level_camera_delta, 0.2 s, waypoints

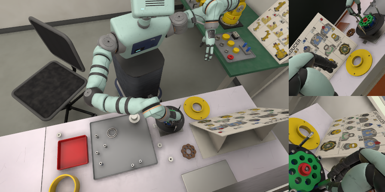R 138 699 267, 7 100 -4, 100 -7 2, 3, tips 12 31 104, 20 48 106, 6 45 106. L 315 591 612, 0 100 0, -12 0 99, 81, tips 13 10 103, 18 -89 104, 3 -90 105. Base. Camera 832, 0 86 50, 100 -1 0

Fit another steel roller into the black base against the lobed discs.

R500505500500500500497t500513495i498492497m499494497 L500500500 B500500500
